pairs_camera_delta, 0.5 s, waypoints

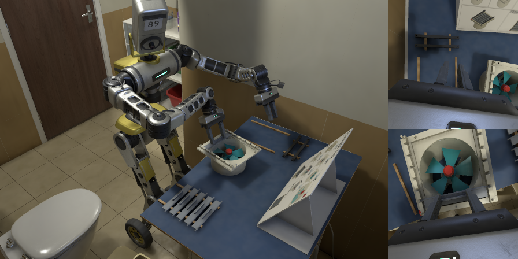R 106 38 1422, 28 92 28, -74 40 -54, 59. L 357 -58 1445, 34 92 19, -76 39 -52, 22. Base. Camera 1810, -1 -81 -58

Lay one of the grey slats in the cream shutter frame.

R: position x=+0 y=+1 z=+1 grip=+13 | L: position x=+0 y=+0 z=+0 | base forward=+0 left=+0 turn_left=+0.0
